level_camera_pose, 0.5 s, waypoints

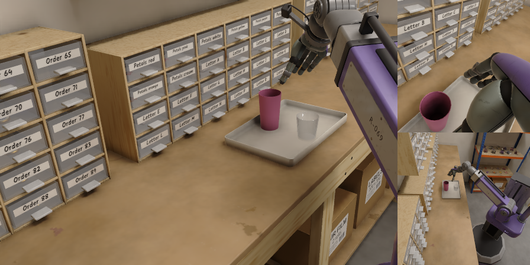R 202 346 988, -45 88 13, 36 5 93, 93, tips 15 -7 122, 21 101 120, 4 102 123, -12 102 120, -28 99 100. Camera 510, -3 45 89, 100 7 0
R550586497455588513536505593093t500500500i500500500m500500500r500500500l500500500

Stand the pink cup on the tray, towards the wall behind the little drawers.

R556576492455588513536505593093t500497500i500503499m500503500r500503499l500502499
